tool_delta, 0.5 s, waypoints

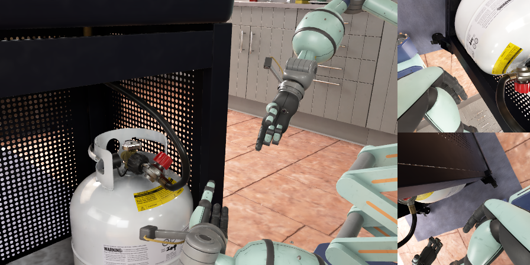R 157 290 838, -38 18 -91, -19 94 27, 37, tips 15 10 125, 15 81 126, 7 44 74, -10 40 66. L 33 362 663, 18 -39 90, -6 -92 -38, 49, tips 15 -14 125, 21 -78 126, 4 -79 125, -13 -79 122. Camera 922, 1 32 95, 100 -3 0

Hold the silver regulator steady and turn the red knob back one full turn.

R520477550550544579494t500503499i500499500m499500500r500500501 L527494491503502487495t500497500i500501500m500502500r500502500
